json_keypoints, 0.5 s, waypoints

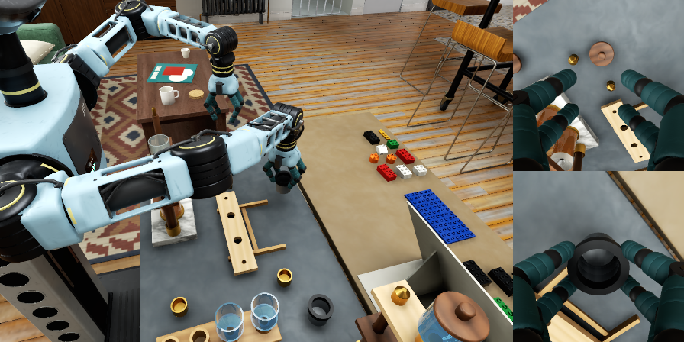R 588 31 102, 9 9 -99, 75 -67 1, 38, tips 19 -27 130, 19 27 131, -19 27 131, -19 -27 131. L 453 235 215, 0 0 -100, 89 -45 0, 38, tips 18 27 131, 19 -27 131, -19 -27 131, -19 28 131. Base. Camera 324 -601 731, 20 72 -67, 97 -25 2
{"right": {"points": [577.0, 20.7, 221.3, 565.9, 50.8, 102.1, 609.5, 11.9, 102.5], "thumb": [18.7, -27.5, 130.3], "index": [18.6, 27.1, 130.5], "middle": [-18.6, 27.1, 130.8], "ring": [-18.6, -26.8, 130.7]}, "left": {"points": [453.6, 235.5, 335.3, 479.0, 221.8, 215.3, 427.2, 248.3, 215.4], "thumb": [18.5, 27.3, 131.3], "index": [18.6, -27.1, 131.0], "middle": [-18.6, -27.3, 131.2], "ring": [-18.6, 27.5, 130.8]}, "base": [0.0, 0.0, 0.000]}

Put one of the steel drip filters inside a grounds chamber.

{"right": {"points": [514.1, 39.6, 338.1, 503.2, 62.2, 218.9, 539.7, 40.2, 219.0], "thumb": [18.1, -21.2, 129.2], "index": [18.6, 15.9, 128.0], "middle": [-18.6, 16.5, 128.3], "ring": [-18.6, -15.4, 128.2]}, "left": {"points": [452.7, 281.9, 271.9, 478.4, 269.1, 151.8, 426.5, 295.6, 152.0], "thumb": [18.4, 27.7, 130.7], "index": [18.6, -27.5, 131.1], "middle": [-18.6, -27.6, 131.2], "ring": [-18.6, 27.9, 130.9]}, "base": [-0.1, 0.0, 0.000]}
